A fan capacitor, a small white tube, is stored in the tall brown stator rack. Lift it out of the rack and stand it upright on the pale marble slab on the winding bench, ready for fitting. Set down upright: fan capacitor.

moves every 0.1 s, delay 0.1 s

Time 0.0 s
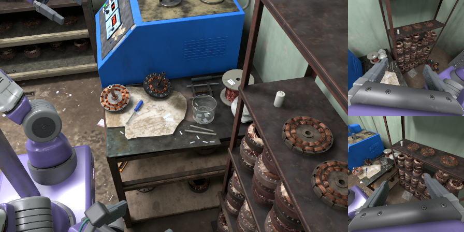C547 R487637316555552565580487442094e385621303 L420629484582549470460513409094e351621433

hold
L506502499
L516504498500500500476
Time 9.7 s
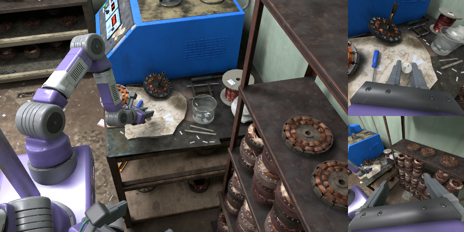C547 R487637316555552565580487442094e385621303 L468776515549555567581500441027e420674500

L501514502
L501507501
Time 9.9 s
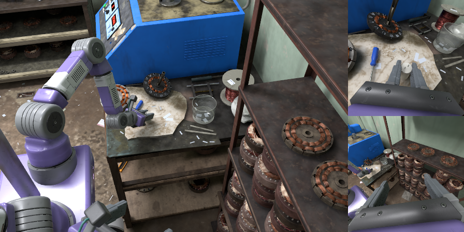C547 R487637316555552565580487442094e385621303 L468780516550555567580500441027e419679501

hold
hold
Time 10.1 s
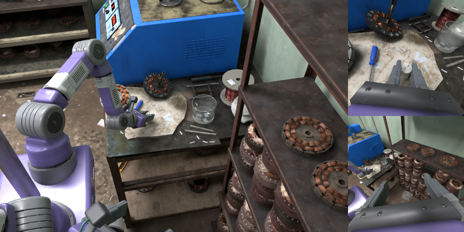C547 R487637316555552565580487442094e385621303 L468781516550555567580500441027e420680501

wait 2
L500502500
L500505500
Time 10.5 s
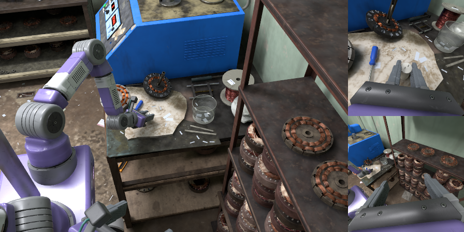C547 R487637316555552565580487442094e385621303 L468781516550555567580500441027e420680501

L500506500
L500500500
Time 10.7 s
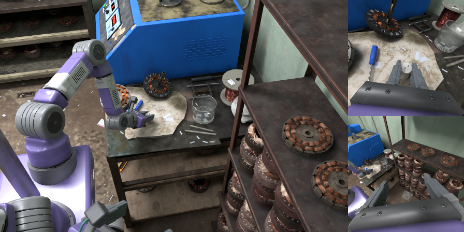C547 R487637316555552565580487442094e385621303 L468782516550555567580500441027e420681501

hold
hold
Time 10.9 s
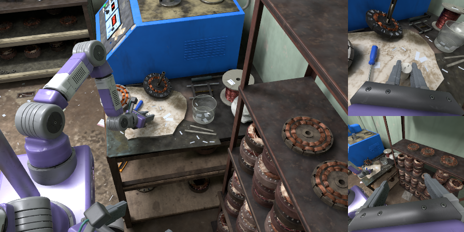C547 R487637316555552565580487442094e385621303 L468782516550554568580500441027e420682501

hold
hold
hold
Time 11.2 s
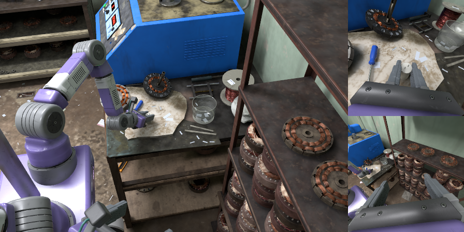C547 R487637316555552565580487442094e385621303 L468782516550555567580500441027e420681501

L500500500500500500529
hold
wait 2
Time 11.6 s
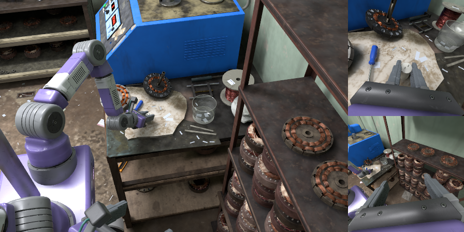C547 R487637316555552565580487442094e385621303 L468782516550555567580500441030e420681501

hold
hold
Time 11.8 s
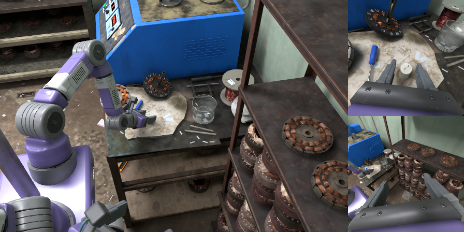C547 R487637316555552565580487442094e385621303 L468782516550555567580500441056e420681501

L500500500500500500538
L498497497
